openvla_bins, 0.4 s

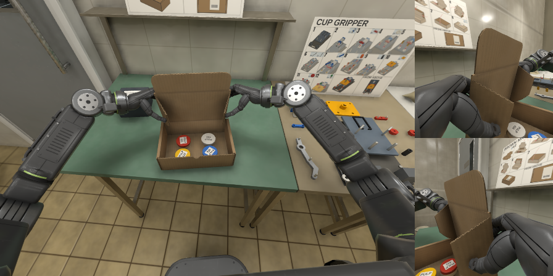R 50 -94 533, -73 56 38, -53 -82 19, 41, tips 13 13 105, 18 68 105, 3 65 105, -10 65 102, -23 67 92. L -120 -85 527, 75 49 45, -43 87 -24, 46, tips 13 -7 105, 18 -68 105, 3 -64 105, -10 -65 102, -23 -66 92. Base. Camera 1358, 0 -63 -77

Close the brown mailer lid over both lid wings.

128 136 127 147 127 129 115 128 132 127 128 129 128 128 127 128 128 126 128 128 126 128 128 136 127 148 127 129 28 130 98 120 127 141 126 128 135 126 128 132 128 128 131 128 128 128 128
